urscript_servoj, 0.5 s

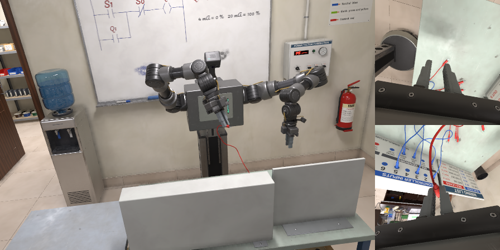R joints 132 15 -100 93 -65 20 138, 569 -31 457, 38 31 -87, -63 78 0, 10. L joints 125 55 -123 131 -75 13 72, 401 360 211, 0 0 -100, 100 0 0, 24. Torso joints 738. Base. Camera 1724 -261 960, -92 4 -39, 8 99 -9
servoj([2.3053, 0.2704, -1.7437, 1.6297, -1.1362, 0.3541, 2.4112]) # right
rq_move(231) # right
servoj([2.1904, 0.9596, -2.1498, 2.2911, -1.3052, 0.2236, 1.2603]) # left
rq_move(198) # left
set_torso([0.738])
set_base([0.000, 0.000, 0.0000])

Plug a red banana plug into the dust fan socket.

servoj([2.1121, 0.4636, -1.8686, 1.9116, -1.1304, -0.0262, 2.6998]) # right
rq_move(254) # right
servoj([2.1894, 0.9600, -2.1505, 2.2914, -1.3051, 0.2220, 1.2604]) # left
set_base([0.000, 0.000, 0.0005])
